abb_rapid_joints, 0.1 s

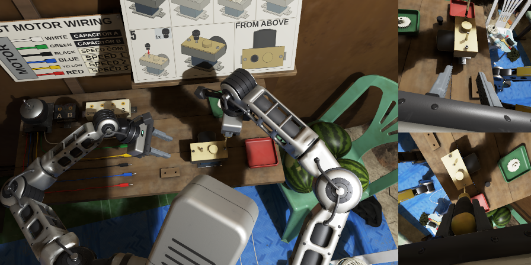R joints 117 14 -99 72 -64 95 -38, 484 -43 1017, 0 2 -100, 100 8 0, 29. L joints 55 56 -50 108 -75 68 -42, 441 132 887, 9 -73 -68, -99 -13 0, 46. Torso joints 301. Base. Camera 77 -44 1860, 40 8 -91, 20 -98 0
T_ROB_R: MoveAbsJ [117.1,14.2,-99.1,71.9,-64.1,95.3,-37.7], vmax, fine, tool0;
T_ROB_R: g_MoveTo 28.9;
T_ROB_L: MoveAbsJ [55.0,55.9,-50.1,107.8,-75.3,67.9,-41.6], vmax, fine, tool0;
T_ROB_L: g_MoveTo 45.6;
Set_torso [301.3];
Set_base [0.0,0.0,0.0];

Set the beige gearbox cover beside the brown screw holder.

T_ROB_R: MoveAbsJ [119.1,13.9,-102.0,72.2,-62.0,93.7,-8.7], vmax, fine, tool0;
T_ROB_R: g_MoveTo 18.8;
Set_base [-0.1,0.0,0.0];
